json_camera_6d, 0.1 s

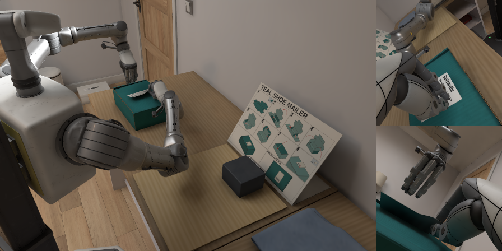R -190 -176 1535, -43 -5 90, -24 -96 -16, 0, tips 18 45 133, 18 57 135, 7 48 68, -11 47 60. L -300 -225 1531, 0 82 57, -51 -49 70, 0, tips 18 -45 134, 25 -56 135, 6 -54 135, -11 -55 131. Base. Camera 857, 0 -82 -57
{"right": {"position": [-0.190, -0.176, 1.535], "rotation": [-0.868, 0.289, -0.403, -0.241, -0.956, -0.165], "gripper": 0.000, "thumb": [0.018, 0.045, 0.133], "index": [0.018, 0.057, 0.135], "middle": [0.007, 0.048, 0.068], "ring": [-0.011, 0.047, 0.060]}, "left": {"position": [-0.300, -0.225, 1.531], "rotation": [-0.858, 0.296, -0.419, -0.513, -0.491, 0.704], "gripper": 0.000, "thumb": [0.018, -0.045, 0.134], "index": [0.025, -0.056, 0.135], "middle": [0.006, -0.054, 0.135], "ring": [-0.011, -0.055, 0.131]}, "base": [0.000, 0.000, 0.000]}

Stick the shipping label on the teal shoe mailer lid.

{"right": {"position": [-0.190, -0.176, 1.535], "rotation": [-0.868, 0.289, -0.403, -0.242, -0.956, -0.165], "gripper": 0.000, "thumb": [0.018, 0.053, 0.131], "index": [0.020, 0.046, 0.131], "middle": [0.007, 0.048, 0.068], "ring": [-0.011, 0.046, 0.060]}, "left": {"position": [-0.278, -0.199, 1.522], "rotation": [-0.858, 0.297, -0.418, -0.513, -0.490, 0.705], "gripper": 0.001, "thumb": [0.019, -0.048, 0.133], "index": [0.025, -0.053, 0.134], "middle": [0.006, -0.053, 0.135], "ring": [-0.011, -0.055, 0.131]}, "base": [0.000, 0.000, 0.000]}
